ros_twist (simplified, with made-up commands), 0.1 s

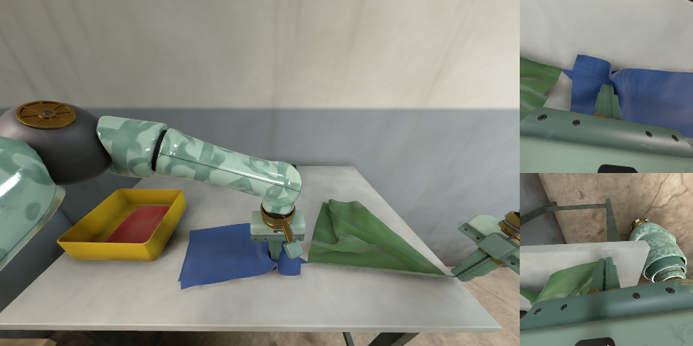R 426 -430 870, 0 27 -96, -98 -17 -5, 2. L 484 -37 854, 0 -1 -100, -1 100 -1, 0. Base. Head 0 32. Camera 225 0 1243, 85 0 -52, 0 -100 0

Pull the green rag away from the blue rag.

right_twist: {linear: {x: 0.000, y: 0.000, z: 0.000}, angular: {x: 0.00, y: 0.00, z: 0.00}}
right_gripper: {position: 0.004}
left_twist: {linear: {x: -0.001, y: 0.001, z: -0.020}, angular: {x: 0.00, y: 0.00, z: 0.00}}
left_gripper: {position: 0.000}
cmd_vel: {linear: {x: 0.000, y: 0.000}, angular: {z: 0.00}}
head: {pan: 0.00, tilt: 0.00}
